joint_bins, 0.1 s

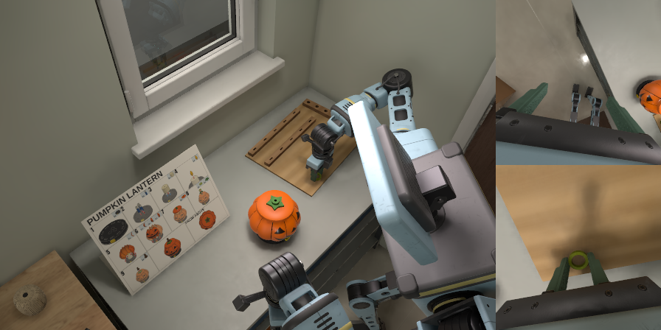R joints 103 108 -92 138 -101 72 -106, 267 -451 23, 0 0 -100, -67 -74 0, 34. L joints 152 37 -95 96 -65 101 -119, 494 179 307, 0 0 -100, 0 -100 0, 110. Torso joints 335. Base. Camera 574 527 1262, -3 -64 -77, -100 5 -1

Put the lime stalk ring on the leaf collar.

132 129 127 129 130 131 127 71 128 128 128 128 128 128 128 255 128 128 128 128
